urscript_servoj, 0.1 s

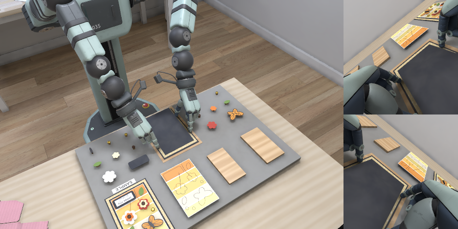R joints 126 -10 4 86 -8 -1 19, 627 -65 832, -1 25 -97, 100 0 -1, 47, tips 12 -1 105, 12 82 106, 5 37 61, -8 34 54. L joints 116 13 41 84 26 3 -9, 627 59 833, -1 -26 -97, -100 1 1, 48, tips 17 2 104, 13 -82 106, 5 -36 63, -9 -34 55. Torso joints 629. Base. Camera 1149 -252 1516, -61 31 -73, 50 86 -5
servoj([2.2058, -0.1814, 0.0616, 1.4992, -0.1330, -0.0125, 0.3354]) # right
rq_move(105) # right
set_thumb([0.012, -0.001, 0.105]) # right
set_index([0.012, 0.082, 0.106]) # right
set_middle([0.005, 0.037, 0.061]) # right
set_ring([-0.008, 0.034, 0.054]) # right
servoj([2.0301, 0.2280, 0.7185, 1.4687, 0.4625, 0.0495, -0.1583]) # left
rq_move(102) # left
set_thumb([0.017, 0.002, 0.104]) # left
set_index([0.013, -0.082, 0.106]) # left
set_middle([0.005, -0.036, 0.063]) # left
set_ring([-0.009, -0.034, 0.055]) # left
set_torso([0.629])
set_base([0.000, 0.000, 0.0000])

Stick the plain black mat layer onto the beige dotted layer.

servoj([2.2091, -0.1706, 0.0541, 1.5029, -0.1406, -0.0134, 0.3260]) # right
rq_move(101) # right
set_thumb([0.012, -0.002, 0.105]) # right
set_ring([-0.008, 0.034, 0.055]) # right
servoj([2.0358, 0.2409, 0.7125, 1.4758, 0.4578, 0.0476, -0.1651]) # left
rq_move(98) # left
set_thumb([0.014, 0.003, 0.105]) # left
set_base([0.000, 0.000, -0.0001])
